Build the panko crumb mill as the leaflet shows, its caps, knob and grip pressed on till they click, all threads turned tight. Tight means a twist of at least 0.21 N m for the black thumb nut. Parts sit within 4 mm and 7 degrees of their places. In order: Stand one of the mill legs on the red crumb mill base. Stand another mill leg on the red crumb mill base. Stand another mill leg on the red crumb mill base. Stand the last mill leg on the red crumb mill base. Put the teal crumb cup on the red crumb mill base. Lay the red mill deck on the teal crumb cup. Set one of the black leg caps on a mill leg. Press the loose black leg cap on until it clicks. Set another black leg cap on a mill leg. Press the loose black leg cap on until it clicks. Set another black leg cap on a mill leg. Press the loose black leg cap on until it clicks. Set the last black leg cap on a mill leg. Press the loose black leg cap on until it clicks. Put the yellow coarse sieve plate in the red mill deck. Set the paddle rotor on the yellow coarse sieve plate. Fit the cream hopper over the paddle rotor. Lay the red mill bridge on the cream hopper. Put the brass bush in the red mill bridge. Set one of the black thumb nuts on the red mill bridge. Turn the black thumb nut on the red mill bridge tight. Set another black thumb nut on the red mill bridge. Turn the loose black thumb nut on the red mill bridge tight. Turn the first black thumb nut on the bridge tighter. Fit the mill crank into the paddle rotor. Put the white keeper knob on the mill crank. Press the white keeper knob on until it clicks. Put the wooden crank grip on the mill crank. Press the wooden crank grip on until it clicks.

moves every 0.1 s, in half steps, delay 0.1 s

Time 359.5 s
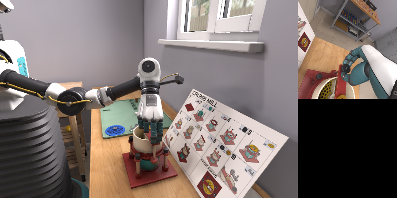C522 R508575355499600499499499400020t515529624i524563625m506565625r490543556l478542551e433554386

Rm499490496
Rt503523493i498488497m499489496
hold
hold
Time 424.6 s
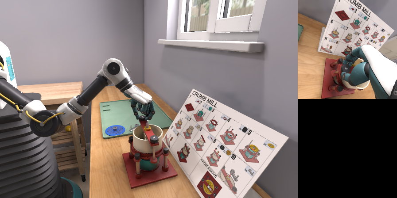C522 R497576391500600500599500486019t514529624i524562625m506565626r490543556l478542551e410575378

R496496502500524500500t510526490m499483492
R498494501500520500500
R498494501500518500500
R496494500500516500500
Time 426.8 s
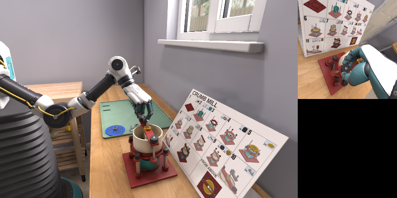C522 R497576392500600500584500445018t514530624i525562625m506564625r490543556l478542551e412574392

R496494502500520500500
R496494502500522500500
R496494500500520500500
R496494500500516500500
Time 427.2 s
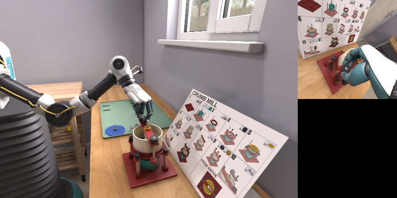C522 R497576392500600500577500436019t515529624i524562625m506564625r490543556l478542551e413572395

R496494500499514498500
R497496499499512498500
R496496500500508500500
hold
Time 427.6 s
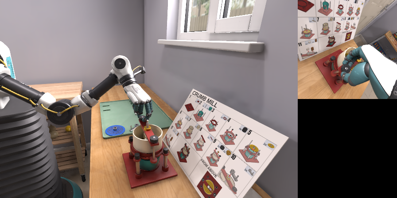C522 R497576392500600500571500430019t515529624i524562625m506564625r490543556l478542551e413572396

R496494502500504500500
hold
hold
hold
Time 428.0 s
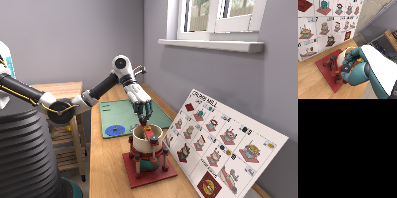C522 R497576392500600500571500429019t517529624i524562625m506564625r490543556l478542551e413571396

hold
R496494500500510500500
R496494500500520500500
R496494500500524500500
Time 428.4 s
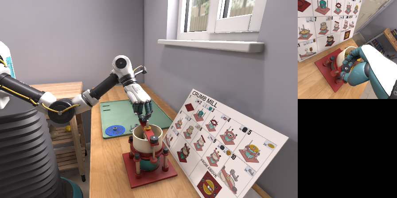C522 R497576392500600500566500425019t516529624i524562625m506564625r490543556l478542551e413571398

R496494500500522500500
R496496500500518500500
R496496500500516500500
R496494500498512501500
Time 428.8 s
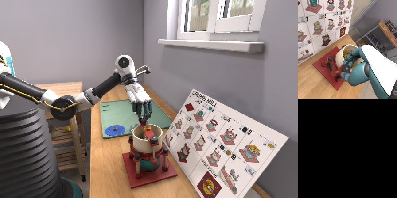C522 R497576392500600500557500418019t514529624i524562625m506565625r490543556l478542551e414569400

R496494500500510500500
R496496500
hold
hold
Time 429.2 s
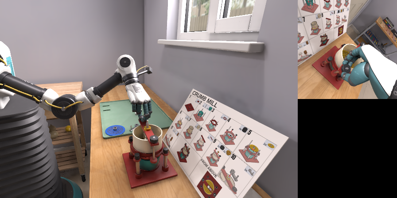C522 R497576392500600500554500416019t514529624i524562624m506565625r490543556l478542551e415568400

Rt506514496i498494498m500491497
Rt499500500i500499500m500499500
Rt500498500i500502500m500502500
Rt501496500i500505500m500504500
Rt503495500i500507500m500506500r500499502l500499501
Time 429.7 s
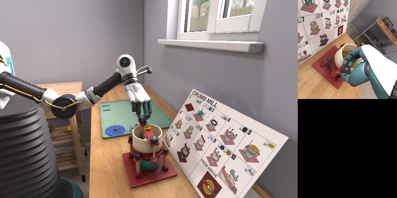C522 R497576391500600500554500416025t512526624i524565625m506567625r490543556l478542551e415568400

Rt503495500i499507500m500504500r501496503l501497503
Rt502497501i500504501r500499505l501498505
Rm501500500r500499504
Rt500501500r500501505
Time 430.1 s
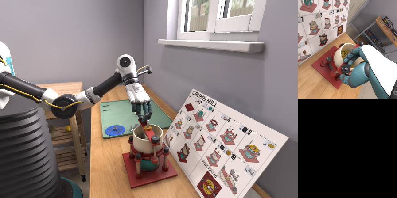C522 R497576391500600500553500415034t515522625i524571625m506571626r490541560l479539555e415568401

Rt500501500r500499505l500501503
hold
Rr500500502l500500502
Rr500500501l500500501
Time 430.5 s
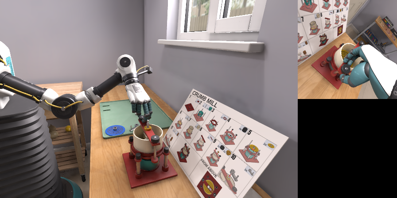C522 R497576391500600500553500415033t515523624i524571626m507571626r490540565l478540558e415568401

R498492501t500499500i500502500m500501500
R498474501l501500501
R497454503
R494444518499496498500t500499500
R489450537500492500500l500499501
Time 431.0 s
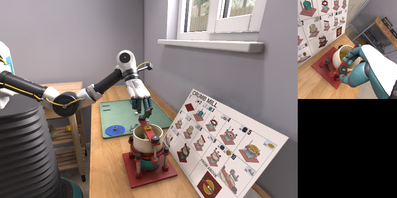C522 R497569393500600500554500416035t515522624i524573626m507572626r490540566l479540559e417564402

R486484560500486500500
R483522579500480500500
R482546588498478501500
R482550588500480500500
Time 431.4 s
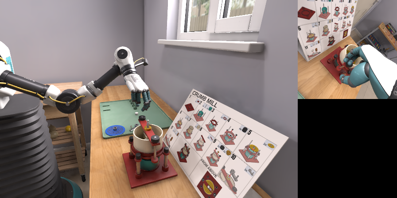C522 R494571407500600500564500423036t515521624i524573626m507572626r490540566l479539560e413567411

R483550589500480500500
R482548588500480500500
R481548588500478500500
R482548586502480499500
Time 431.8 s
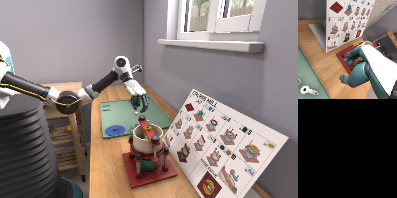C522 R491582425500600500575500433036t515521624i524573626m507572626r490540566l479539560e405572421

R482550586502480499500
R484544580499480498500
R485536569500482500500
R489526550500488500500
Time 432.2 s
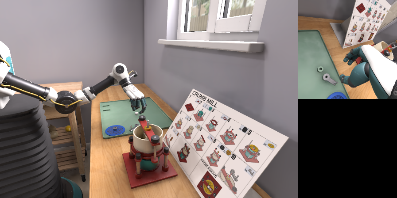C522 R488592442500600499583500444036t515521624i524573626m507572626r490540566l479539560e398575428

R492514527
hold
R498496501
hold
hold
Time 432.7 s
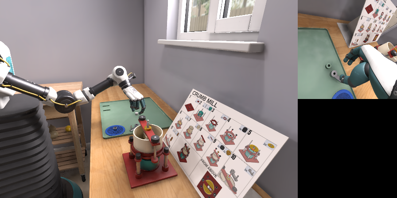C522 R487594445500600500584500446036t515521624i524573626m507572626r490540566l479539560e397575430

hold
R496518500500506500500t500499500m500502500
R496544500502512499500
R493566499500518500500
R493572499499522498500
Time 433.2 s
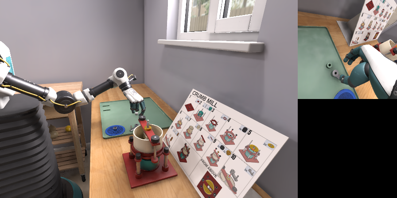C522 R487601445500600500581500442037t515521624i524573626m507573626r490540566l479539560e396577429

R493566499499518498500
R496552500
R498536501
R497526499500502500500
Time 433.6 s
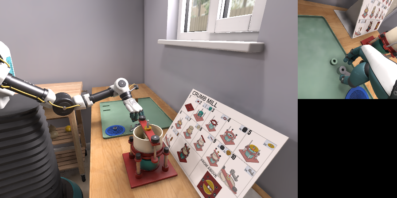C522 R487614445500600500575500434037t515521624i524573626m507574626r490540566l479539560e395578429

R496512500
hold
hold
hold
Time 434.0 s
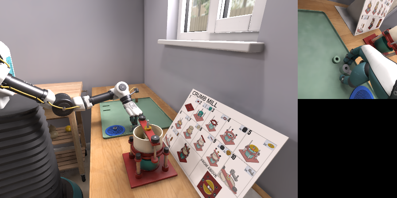C522 R486617445500600500574500433037t515521624i524573626m507574626r490540566l479539560e394579429

R498496501
Rt500507500i500493500m500493500
Rt500513500i500487500m500487500
R498496501i500487500m500487500
Rt500503499i499497499m500498499
Rt501508497i499496498m499497497r500500499l500500498
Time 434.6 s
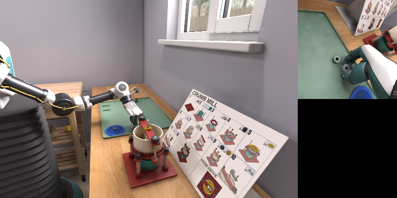C522 R486617445500600500574500433019t515529625i524562626m507563626r490540566l479539560e394579429

Rt502515495i498494497m499494496r500500497l501500497
R498492501t502517495i499492498m499492497
R498472501t501510498i499494499m500495499r500500497l501501497
R498444501r500500497
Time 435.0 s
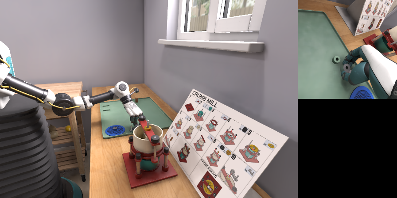C522 R487615445500600500574500433017t515531624i524563625m506563625r490540563l479539557e395578429

R496416502i499494498l501501498
R496398502t501511497m500495498r500500497l500500498
R498388501t501513496i499493498m500494498l500500498
R498384496500496500500t501515495m500493497r500501497l500500498
